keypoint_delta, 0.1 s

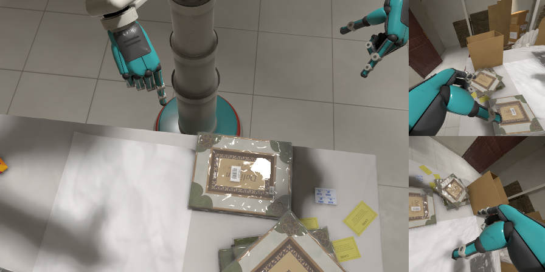R -76 451 279, 1 100 -1, 47 -1 -88, 47, tips 10 -8 81, 10 69 82, 4 29 49, -7 26 44, -14 26 40. L 215 447 324, -62 77 -16, -23 1 97, 47, tips 10 8 81, 10 -69 82, 4 -29 50, -7 -26 44, -14 -25 40. Camera 849, 0 92 39, 100 0 0

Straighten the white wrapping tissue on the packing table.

R500517500498499504502499496t500500500i500500500m500500500r501500500l500499501 L500517500499500504501500495t500500500i500500500m500500500r500500500l500500500
